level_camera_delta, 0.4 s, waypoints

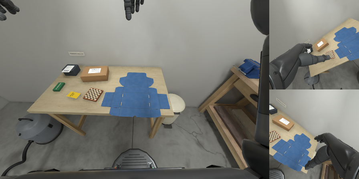R -17 44 366, 0 100 -1, -2 1 100, 96, tips 15 -12 123, 21 106 124, 4 106 125, -13 107 122, -28 104 102. L -355 41 275, 0 100 0, 2 0 -100, 81, tips 68 -30 117, 23 -124 115, 4 -127 121, -14 -117 118, -29 -105 102. Base. Head -1 48. Camera 1481, 0 74 67, 100 0 0

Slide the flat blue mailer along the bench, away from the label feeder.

R500500500 L500500500500500500448t490427458i503480482m500474482r496474482l490482483 B500500500
